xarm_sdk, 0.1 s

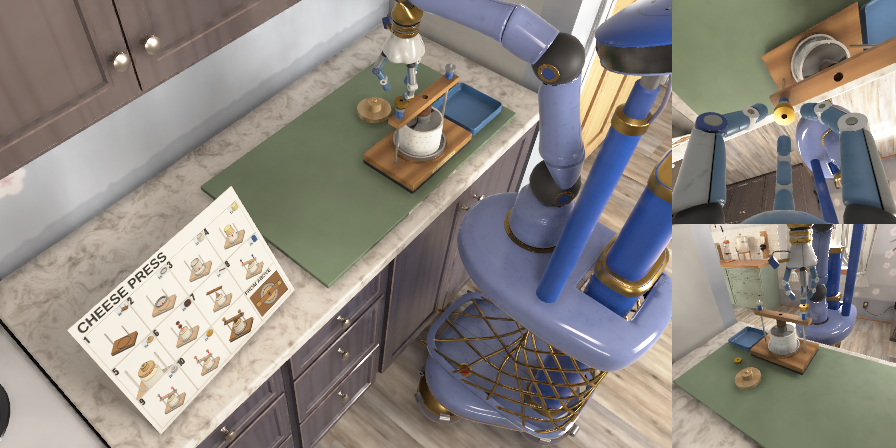R 444 99 295, 0 0 -100, -83 -56 0, 44, tips 0 -30 146, 26 15 146, -26 15 147. Base. Camera -229 1039 1231, 43 -45 -78, -74 -68 -1
arm.set_servo_cartesian([443.9, 99.3, 295.0, 179.8, 0.0, -55.8])
arm.set_gripper_position(262)
arm.move_thumb(0.0, -29.7, 146.3)
arm.move_index(26.1, 14.7, 146.3)
arm.move_middle(-26.1, 15.1, 146.6)
base.move(0.0, 0.0, 0.0)

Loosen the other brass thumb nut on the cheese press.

arm.set_servo_cartesian([442.4, 102.0, 293.9, 179.9, 0.4, -59.4])
arm.set_gripper_position(264)
arm.move_thumb(0.0, -29.8, 146.3)
arm.move_index(26.4, 14.9, 146.4)
arm.move_middle(-25.3, 14.6, 146.5)
base.move(0.0, 0.1, 0.0)
